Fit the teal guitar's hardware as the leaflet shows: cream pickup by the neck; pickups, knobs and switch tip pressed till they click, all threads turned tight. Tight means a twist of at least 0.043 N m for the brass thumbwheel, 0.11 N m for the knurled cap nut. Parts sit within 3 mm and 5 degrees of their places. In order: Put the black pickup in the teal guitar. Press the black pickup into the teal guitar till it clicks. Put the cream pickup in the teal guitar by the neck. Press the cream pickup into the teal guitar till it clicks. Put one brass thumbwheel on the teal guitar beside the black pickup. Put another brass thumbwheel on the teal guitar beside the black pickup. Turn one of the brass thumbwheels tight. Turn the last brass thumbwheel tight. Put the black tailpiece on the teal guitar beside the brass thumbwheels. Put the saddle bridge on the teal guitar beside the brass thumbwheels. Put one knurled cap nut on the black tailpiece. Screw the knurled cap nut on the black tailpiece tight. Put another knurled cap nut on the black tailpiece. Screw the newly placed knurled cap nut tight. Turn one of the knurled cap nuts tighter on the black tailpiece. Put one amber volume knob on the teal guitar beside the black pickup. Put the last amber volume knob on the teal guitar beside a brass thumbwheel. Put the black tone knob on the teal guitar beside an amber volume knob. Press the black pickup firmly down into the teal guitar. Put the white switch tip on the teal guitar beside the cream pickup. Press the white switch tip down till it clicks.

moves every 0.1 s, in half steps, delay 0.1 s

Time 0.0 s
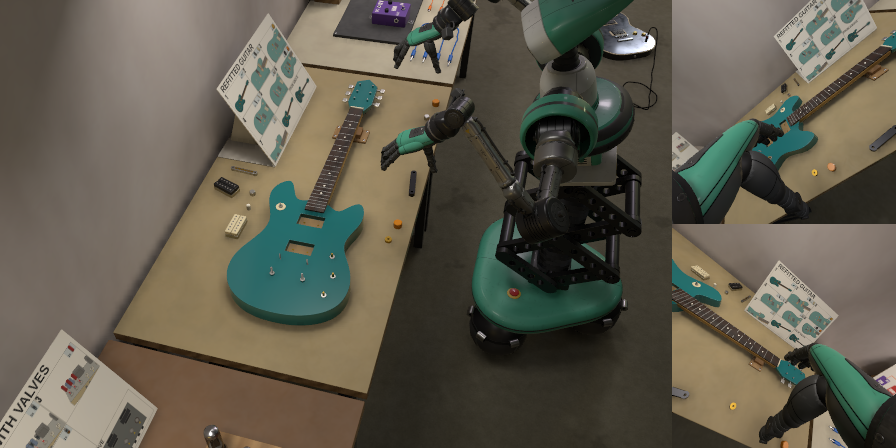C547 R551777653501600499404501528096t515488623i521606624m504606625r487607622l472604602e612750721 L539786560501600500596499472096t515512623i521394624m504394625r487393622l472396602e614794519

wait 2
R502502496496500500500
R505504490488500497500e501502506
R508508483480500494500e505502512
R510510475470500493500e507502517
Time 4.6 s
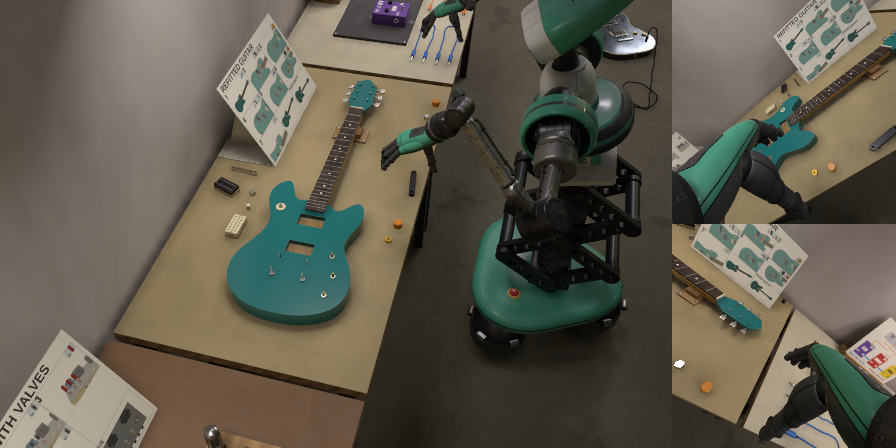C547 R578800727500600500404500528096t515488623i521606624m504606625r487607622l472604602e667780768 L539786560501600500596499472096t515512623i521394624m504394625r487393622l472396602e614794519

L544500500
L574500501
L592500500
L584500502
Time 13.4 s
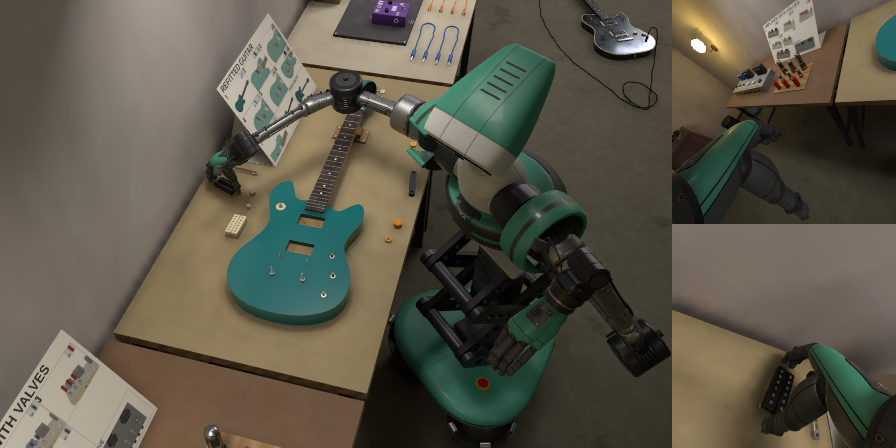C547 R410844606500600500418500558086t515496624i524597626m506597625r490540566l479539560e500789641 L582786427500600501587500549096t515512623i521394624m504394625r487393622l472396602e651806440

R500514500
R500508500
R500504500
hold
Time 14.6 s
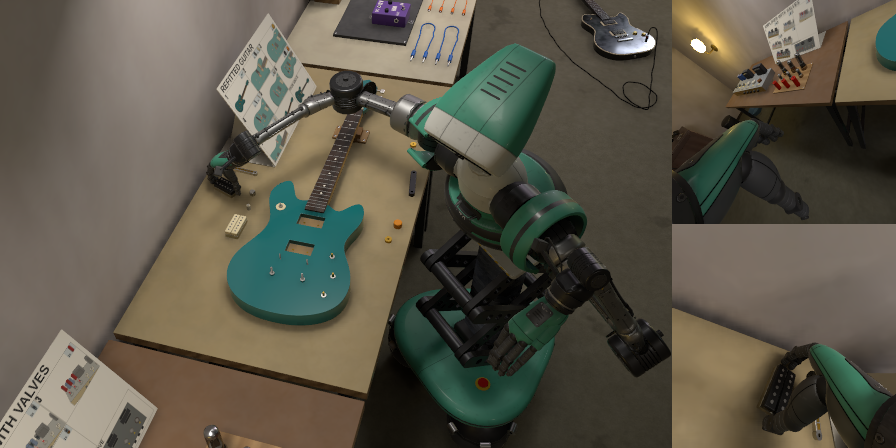C547 R410844606500600500418500558077t515501624i524593626m506593625r490540566l479539560e500789641 L582786427500600501587499549096t515512623i521394624m504394625r487393622l472396602e651806440

Rt500505500i500496500m500495500
Ri500496500m500495500
Rt500499500i500496500m500495500
R500500500i500495500m500495500
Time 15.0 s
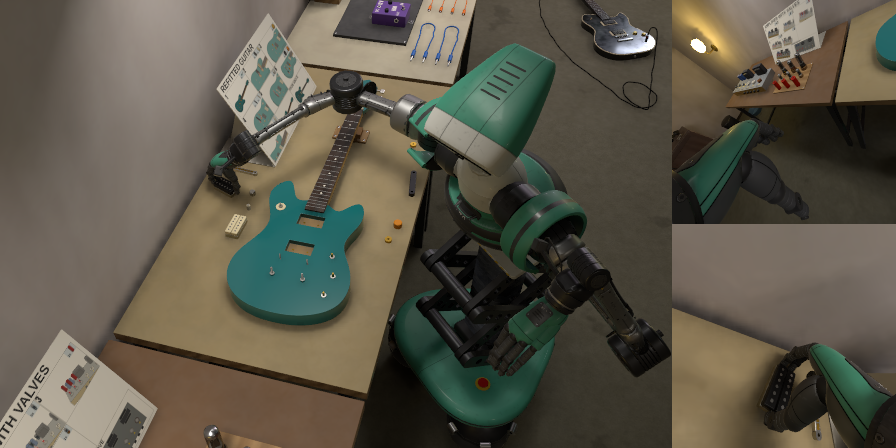C547 R410844606500600500418500558069t515504624i524588625m506588625r490540566l479539560e500789641 L582786427500600501587499549096t515512623i521394624m504394625r487393622l472396602e651806440

Rm501500500
Ri500495500m500502500
Ri499500500m500499500
Rt500507501i500497500m500495500r500500499l500500499
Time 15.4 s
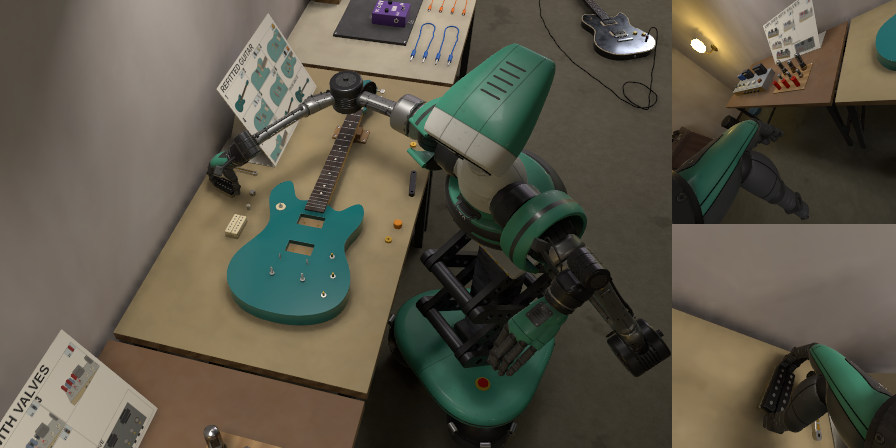C547 R410844606500600500418500558070t515501624i524585626m506587625r490540566l479539560e500789641 L582786427500600501587499549096t515512623i521394624m504394625r487393622l472396602e651806440

Rt500515500i500495500m500492499r500500497l500500497
Rt500519500i500491500m500491499l501500497
Rr500500497
Ri499490499m500491498r500500497l501501497
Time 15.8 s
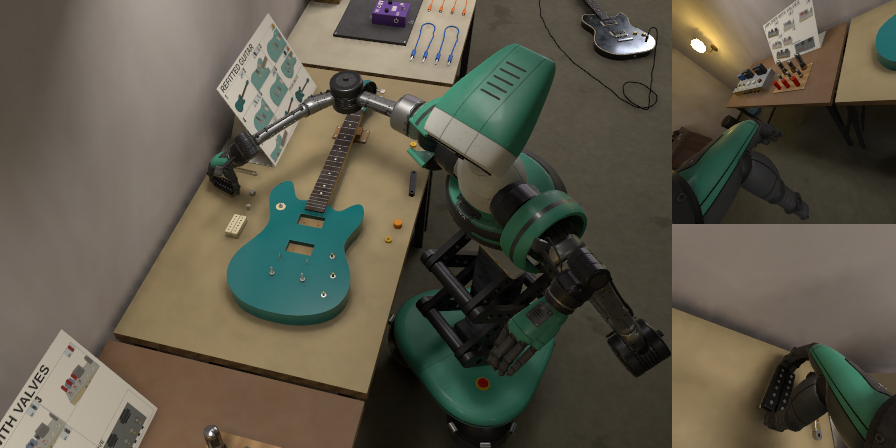C547 R410844606500600500418500558066t515504625i524584626m506584625r490540563l479539557e500789641 L582786427500600501587499549096t515512623i521394624m504394625r487393622l472396602e651806440

Rt501518499i499491499
Rr500500497l500500498
Rr500500497l500500498
hold
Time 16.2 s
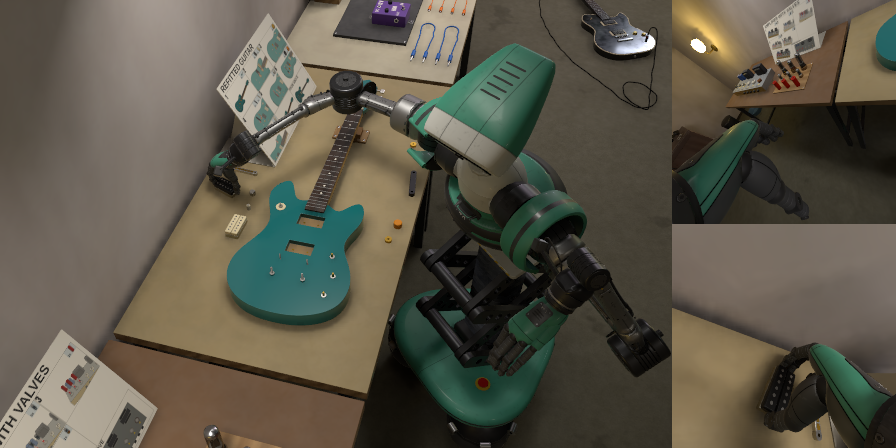C547 R410844606500600500418500558065t515504625i524584625m506584625r490540560l479539554e500789641 L582786427500600501587499549096t515512623i521394624m504394625r487393622l472396602e651806440

R500488500
R500466500r500501498l500501498
R500434500
R502406498
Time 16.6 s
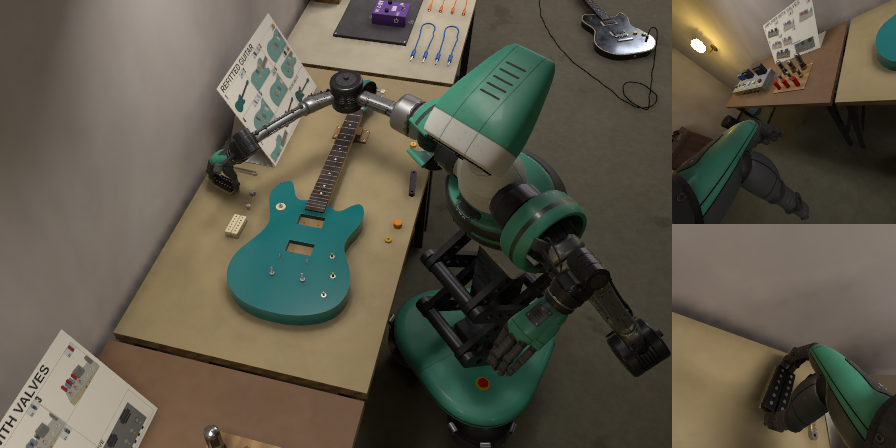C547 R410840606500600500418500558065t515504624i524584625m506584625r491540557l479540552e500789641 L582786427500600501587499549096t515512623i521394624m504394625r487393622l472396602e651806440

R511392487r499501499l500501499
R527392468500496500500e500472498
R547414444500492500500e502474500
R565446423500488500500r500502500
